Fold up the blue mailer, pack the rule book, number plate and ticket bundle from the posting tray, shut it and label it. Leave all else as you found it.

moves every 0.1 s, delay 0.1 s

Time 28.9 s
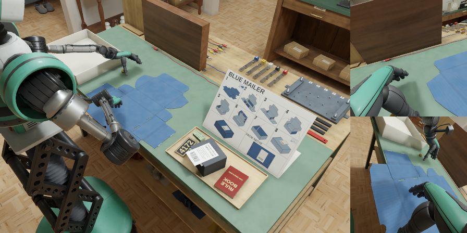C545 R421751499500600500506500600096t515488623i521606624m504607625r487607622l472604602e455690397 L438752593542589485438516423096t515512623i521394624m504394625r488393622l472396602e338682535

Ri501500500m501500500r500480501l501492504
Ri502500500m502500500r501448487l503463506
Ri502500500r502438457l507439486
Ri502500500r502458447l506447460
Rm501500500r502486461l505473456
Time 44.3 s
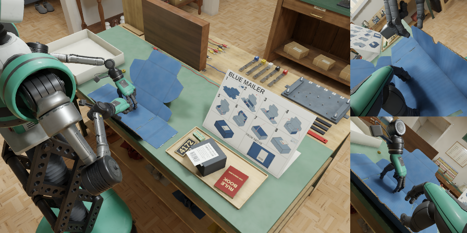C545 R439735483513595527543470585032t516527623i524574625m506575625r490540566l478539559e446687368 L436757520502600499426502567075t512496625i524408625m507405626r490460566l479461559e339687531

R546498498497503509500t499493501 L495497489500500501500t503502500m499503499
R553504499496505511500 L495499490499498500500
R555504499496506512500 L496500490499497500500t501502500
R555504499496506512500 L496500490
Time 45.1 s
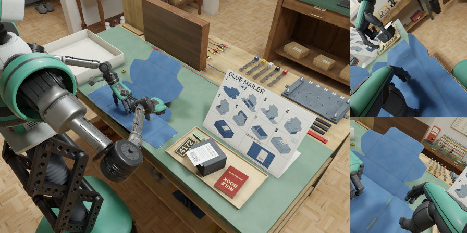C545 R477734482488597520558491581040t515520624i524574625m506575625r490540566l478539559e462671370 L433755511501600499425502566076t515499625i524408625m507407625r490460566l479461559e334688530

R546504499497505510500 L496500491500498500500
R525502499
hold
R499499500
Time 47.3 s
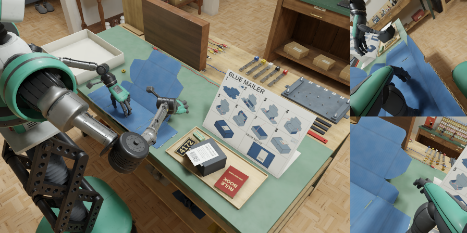C545 R494735481476596517564502577096t515464608i522629608m504629609r488621609l468618592e466669375 L431755508501600499423502564076t515499625i524408625m507407625r490460566l479461559e332689530

Rt498500499 B499500500
Rt500500499 B497501499
Rl500501498 B494501498
B492501498
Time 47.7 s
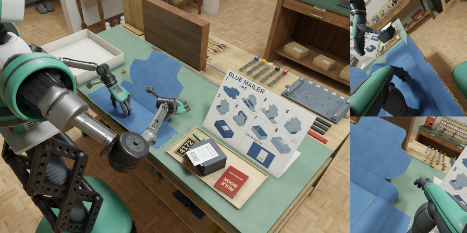C545 R494736481476596517564502577096t514464606i521630607m504630608r487631605l469625584e466669374 L431755508501600499423502564076t515499625i524408625m507407625r490460566l479461559e332689530

B491501498
B492501498
B494501499
hold
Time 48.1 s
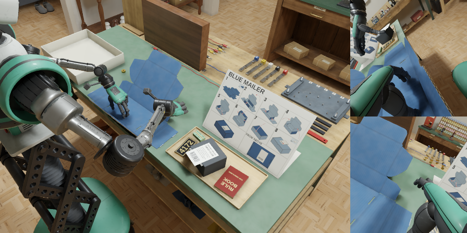C545 R491735478476596517564502577096t515464606i521630607m504630608r487631605l470623586e462669372 L428755505501600499423502564076t515499625i524408625m507407625r490460566l479461559e329689528

hold
hold
B499500500
hold
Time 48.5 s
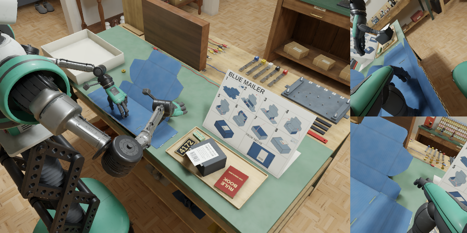C545 R490736477476596517564502577096t515464606i521630607m504630608r487631605l470623586e462669371 L428755505501600499423502564076t515499625i524408625m507407625r490460566l479461559e329689527

B498500499
B498500499
B497500499
B497501500
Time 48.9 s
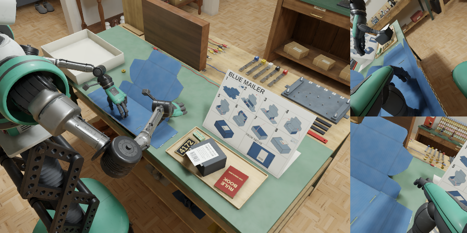C545 R490735477476596517564502577096t515464606i521630607m504630608r487631605l470623586e461669371 L428755504501600499424502564076t515499625i524408625m507407625r490460566l479461559e329689527

B497501499
B497500499
B496500499
B496501500
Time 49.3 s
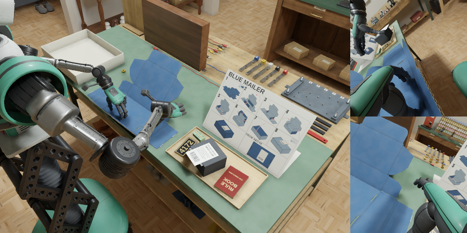C545 R489735476476596517564502576096t515464606i521630607m504630608r487631605l470623586e460669370 L427755504501600499424502565076t515499625i524408625m507407625r490460566l479461559e328689526

B496501499
B495500499
B495500499
B495501499
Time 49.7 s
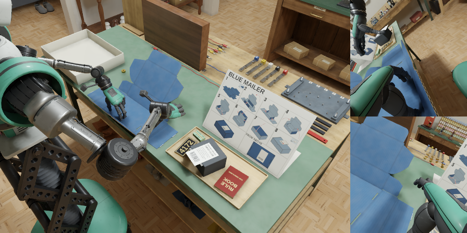C545 R488736474476596517565502576096t515464606i521630607m504630608r487631605l470623586e458669369 L426755502501600499424502565076t515499625i524408625m507407625r490460566l479461559e327689525

B495501498
B495501499
B495501499
B494501499
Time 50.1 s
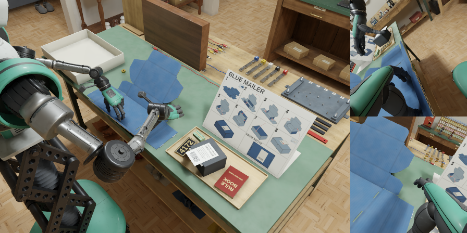C545 R486735473476596517565502576096t515464606i521630607m504630608r487631605l470623586e457669367 L424755501501600499424502565076t515499625i524408625m507407625r490460566l479461559e325689524

B494500498
B494500499
B494501499
B494501499
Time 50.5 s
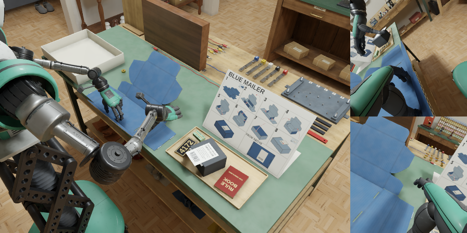C545 R484735471477596518565502576096t515464606i521630607m504630608r487631605l470623586e454669365 L422755499501600499424502565076t515499625i523408625m507407625r490460566l479461559e324689523

B495501498
B495501498
B494501499
B494500499
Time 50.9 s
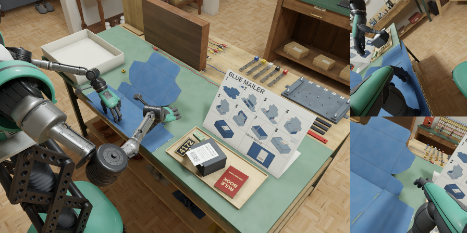C545 R483735469477596518566502576096t515464606i521630607m504630608r487631605l470623586e452669363 L421755498501600499425502566076t515499625i523408625m507407625r490460566l479461559e322689522

B495500499
B495501499
B495501499
B495501499
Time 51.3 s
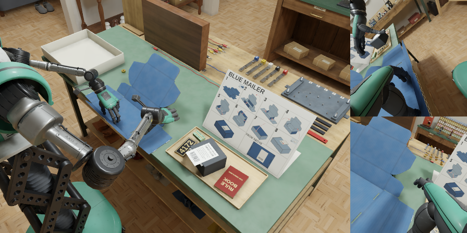C545 R481735467477596518566502575096t515464606i521630607m504630608r487631605l470623586e450669362 L419755496501600499425502566076t515499625i524408625m507407625r490460566l479461559e320689520

B495501499
B495501499
B496500499
B497500499
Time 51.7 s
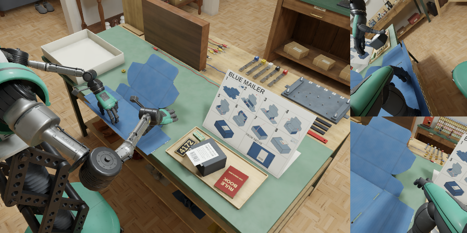C545 R479735466477596518566502575096t515464606i521630607m504630608r487631605l470623586e448669360 L418755495501600499425502566076t514499625i523408625m507407625r490460566l479461559e319689519

B497500499
B497501499
B497501499
B497500499
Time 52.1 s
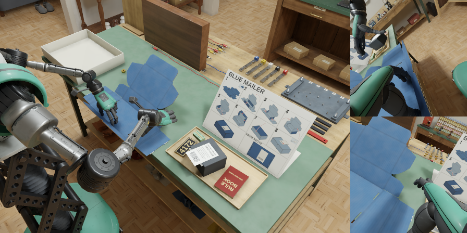C545 R478736464477596518566502575096t515464606i521630607m504630608r487631605l470623586e447669359 L417755494501600499425502566076t514499625i523408625m507407625r490460566l479461559e318689519

hold
B498500500
hold
hold
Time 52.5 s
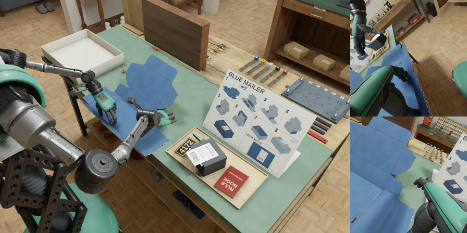C545 R478735463477596518566502575096t515464606i521630607m504630608r487631605l470623586e446669359 L416755493501600499425502566076t514499625i523408625m507407625r490460566l479461559e318689518

B499500500
hold
B498501499
B496501499
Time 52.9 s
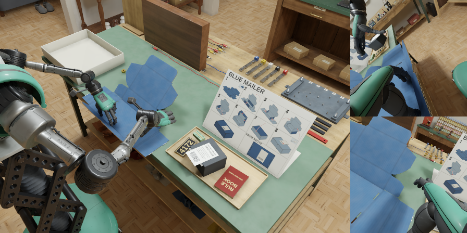C545 R477736463477596518566502575096t515464606i521630607m504630608r487631605l470623586e446669358 L416755493501600499425502566076t514499625i524408625m507407625r490460566l479461559e317689518

B494501498
hold
hold
hold
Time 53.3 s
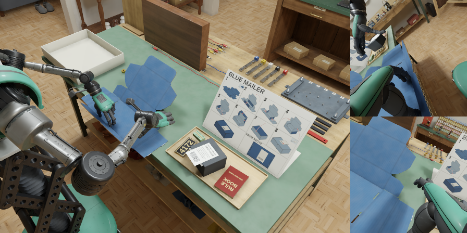C545 R476735462477596518567502575096t515464606i521630607m504630608r487631605l470623586e444669357 L414755491501600499425502567076t514499625i524408625m507407625r490460566l479461559e316689517

hold
hold
hold
Rt500500501i500499501r500498501l500500499 L501499503
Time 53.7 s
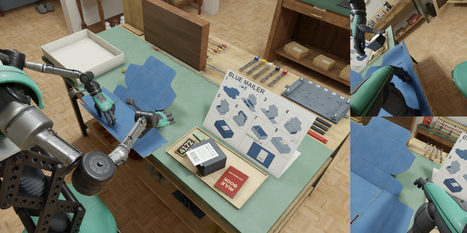C545 R476736462477596518567502575096t515464606i521630607m504630608r487631605l470623586e444669357 L415756492501600499425502567076t514499625i524408625m507407625r490460566l479461559e316689517

Rt500506506i500493505m500494505r500493506l502494507 L510499520
R501501501t500512510i500488510m500488510r500488510l502489511 L520498536
R506505506t500512509i500488510m500488510r500488509l501490509 L520500536
R510510512t500509506i500489508m500488509r500488508l500495504 L514503524
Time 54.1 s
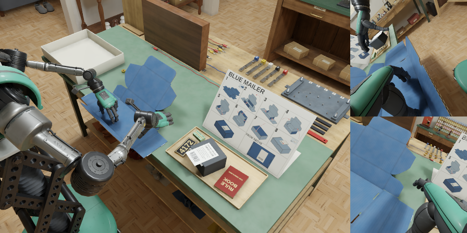C545 R476735462477596518567502575096t515469611i521624612m504625613r487625610l472616593e444669357 L418755499501600499426502567076t515499625i524408625m507407625r490460566l479461559e320688518

R513514516t500506503m500495504r500494504l500498501 L507506512
R514516518t500504502i500495503m500495503r500496503 L503507505
R512521519t500504502 L502507502
R507525519t500501501i500497501m500497501 L501507502
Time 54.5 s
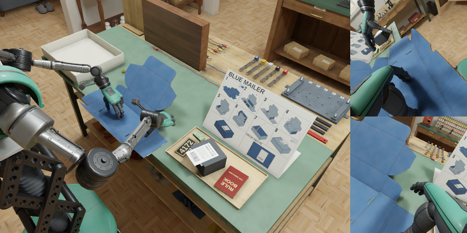C545 R481741468476596518567502575096t515479618i521613620m504614621r488614618l473607600e445674365 L423757505501600499426502567076t515499625i524408625m507408625r490460566l479461559e326687517

R491524524499499500500t501509503i499491503m500494501 L500508502m499499500
R475517526499498500500t500498499i500501500m500500499 Lt499498500
R461508513t500499500i500503499m500502500l499502498 Lt498497500
R456502495500500499500 L498507502m498498501
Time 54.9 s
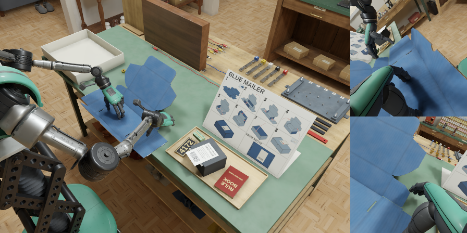C545 R478750477476595517565503576096t515485621i521607623m504609622r488613618l473607600e443680375 L423757505501600499426501567078t517501624i524408625m507409624r490460566l479461559e327687517

R451502488499501498500m500501500 Lt497496500
R451505493498503496500 Lt496496500
R457506508497503495500i502497501 Lt496495500m498498502
R464507521496503496500l500502498
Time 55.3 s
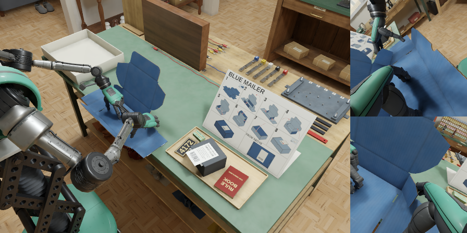C545 R460751474480596517567501574096t515482620i520613620m504612622r488613618l473606601e438684367 L423757505501600499426502567078t516501624i524408625m506408625r490460566l479461559e326687517

R469506529496503496500
R474504528496502497500i503499501e490515527
R496499504499499500500 Lt496495500
R520495477502497503500l499502498 Lm499499501
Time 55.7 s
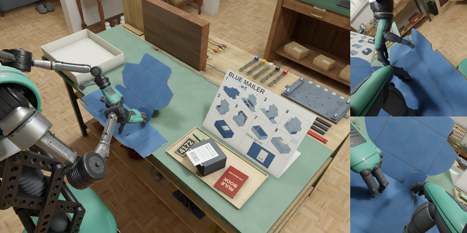C545 R447753483486598513571501571096t515482620i521610621m504612622r488613618l473605601e432692376 L423757506502600499426502567077t516500624i524408625m506407625r490460566l479461559e326687517

R533494460503497505500
R533493458504497506500i500501500 Lt496496501
R524493457504497505500i499501500
R512494457503498503500 Lm500499501
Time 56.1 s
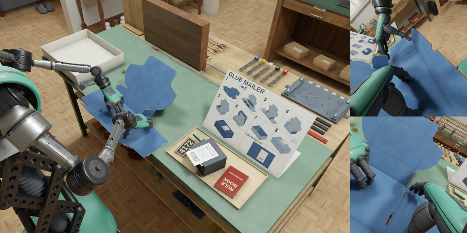C545 R456750471480597516568502573096t515482620i522611621m504612622r488613618l473604602e437683364 L423757505502600499426502567076t515499624i524408625m506408625r490460566l479461559e326687517

R496496461502500501500 Lm500498501
R485498469502502500500
R481500492501507500500i500500499
R486502516500512500500 Lt497496500
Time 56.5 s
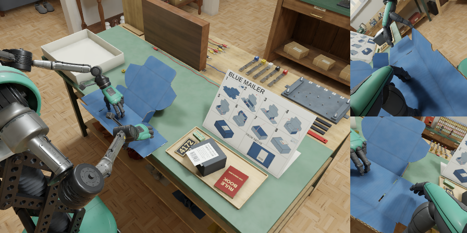C545 R456748455479596520567500574096t515482620i521612621m504612622r488613618l473604602e437673349 L423757506502600499426502567076t515499625i524408625m506408625r490460566l479461559e326687517

R500504535500512500500e491531526
R512505543499508500500
R511506545497502498500
R500508543496497497500t502501500 L499508501
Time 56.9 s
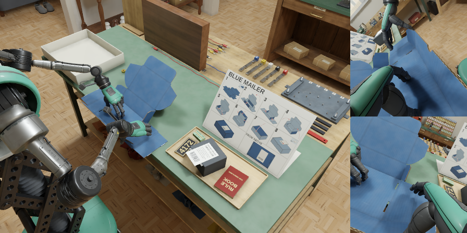C545 R455749465482596523577500564096t514481620i521612620m504612622r488613618l473604602e433683357 L423757506502600499425502567076t515498625i524408625m506407626r490460566l479461559e326687517

R487507537496497496500 Lm499498500
R479506532496499495500t502501500
R474505529496500496500
R475504526497501497500t507500501i500500501 Lt498496500
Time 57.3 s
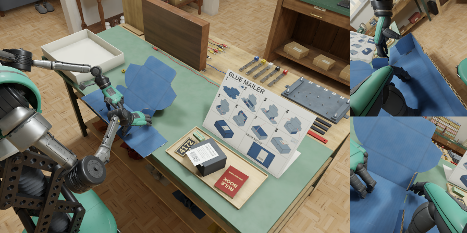C545 R452752479486598516576500566096t510482619i521612620m504612622r488613618l473604602e431691372 L423757506502600499425502567076t514499624i524408625m506408625r490460566l479461559e326687517

R497500505500500500500t507499500i501500501
R521495481503498503500t502502501m500499500l499506496e513486477
R536493466505498505500t499507502i500496501m500498501e520476464 Lt499496500
R538492467507498506500i500497501
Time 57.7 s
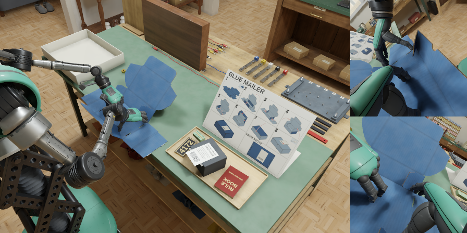C545 R449752482486598516575500566096t517483620i521612621m504612622r488613618l473605601e431692374 L423757506501600499426502567076t514498624i524408625m506407625r490460566l479461559e326687517

R536493475511498508500t499497499i500501499m500501500l499503498 Lm500499501
R532494485514498510500
R524497494512499508500 Lm500498502
R513499499506500504500
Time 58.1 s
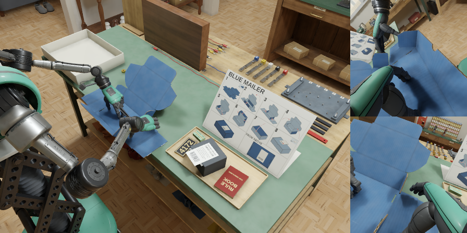C545 R463748472476593529573498569096t515484620i521611621m504612622r487613618l472610598e437682362 L423757506502600499426502567076t514499624i524408625m506408625r490460566l479461559e326687517

Rl500499500 Lt499496501
hold
L501500501500500500500m499498501
R501500501l500501500
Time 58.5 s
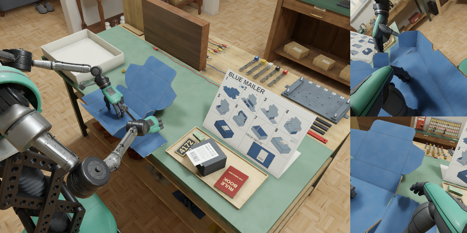C545 R466748471472590534573496569096t515482620i521612621m504612622r488613618l472609598e438680361 L423757506502600499426502567076t515499624i524408625m507408626r490460566l479461559e326687517

L501501500t500498500
Lt501501500m500501499
Lt501501500
Lt501502500
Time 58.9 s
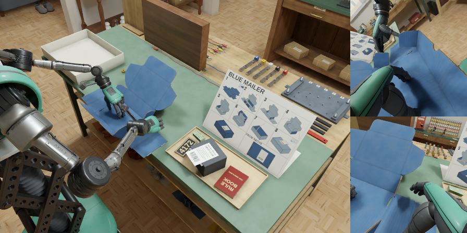C545 R466748472472590534573497568096t515482620i521612621m504612622r488613618l472610598e438680361 L424757506502600499426502567075t514497625i524408625m506406626r490460566l479461559e326687517

R503500500503500502500 L499503500
R508500500506500504500 L499505500
R512500500508500505500 L498507501500500501500t502502500
R513500501509500505500 L497509501
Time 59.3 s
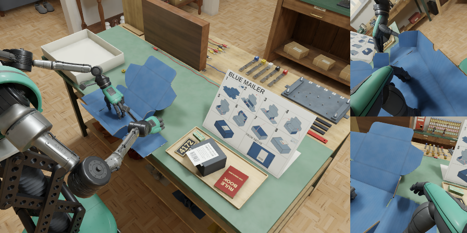C545 R468748472470588537573496568096t515482620i521612621m504612622r488613618l472610598e439679361 L424757506502600499426502567075t514498625i524408625m506407625r490460566l479461559e326687517

R513500501510500506500 L496510501t502502499
R515499502510500507500e500503504
R516499503511501507500 L496510501499500501500m501501500
R515499503511500507500 Lt502502500m501501501
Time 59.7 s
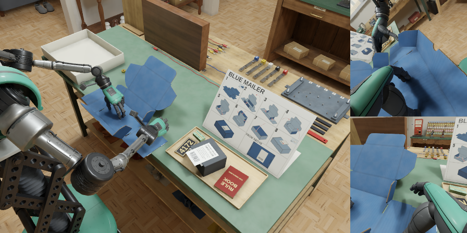C545 R473747472463579549573492568096t515482620i521612621m504612622r488613618l472610598e441677363 L424757506502600500426501567076t514498624i524408625m506407625r490460566l479461559e327687517

R520498504514500508500
R525497504518500510500
R518499503515500508500
R508499502508500504500 Lt502502501
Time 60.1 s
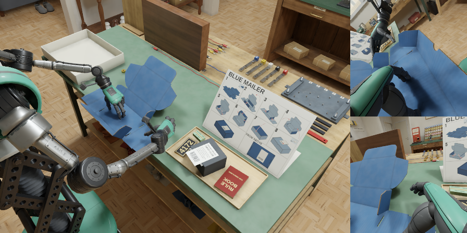C545 R481746473455563563575488566096t515482620i521612621m504612622r487613618l472610598e434688369 L424757506502600499426502567076t515498624i524408625m506407625r490460566l479461559e327687517

hold
hold
R487508509497501499500t500498499i500502499m500502499r500502499l500502499 Lm500501501
R474516518494502498500t500495497i500504497m500504497r500504497l500504497 Lt502503500
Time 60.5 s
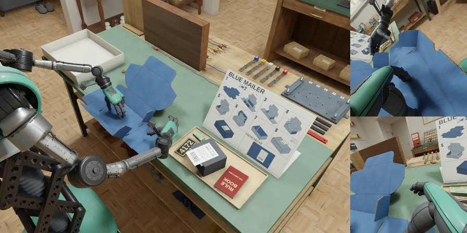C545 R483745474453557567575486565096t515482620i521612621m504612622r488613618l472610598e432691373 L424757506501600499426501567076t515498625i524408625m507407625r490460566l479461559e327687517

R469518523494502497500t500496498i500504498
R473514522496501498500
R477511521e498503507 Lm500501501
R480509520e498503509
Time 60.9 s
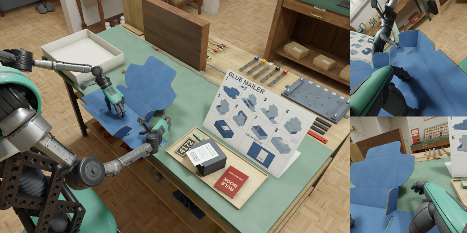C545 R472752481456563564576488564096t515478618i521616618m504616619r487617616l472614595e430693373 L424757506501600499426501567076t515498625i524408625m507408625r490460566l479461559e327687517

R482507518e497503508
R483506516
R489503510
R496501504 Lt502503499
